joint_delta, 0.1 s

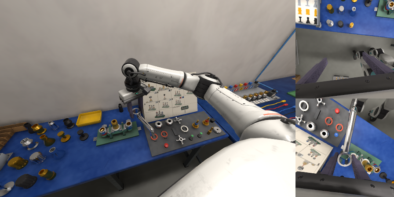R joints 76 34 -70 93 -101 102 48, 493 -169 163, 0 0 -100, -13 99 0, 47. L joints 110 81 -81 122 -70 113 -134, 320 360 312, 0 0 -100, 0 -100 0, 128. Torso joints 378. Base. Head -30 40. Camera 144 -42 576, 66 -38 -64, -50 -87 0

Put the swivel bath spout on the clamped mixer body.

R530410482428500501634490 L499501500500500499499500 E501500
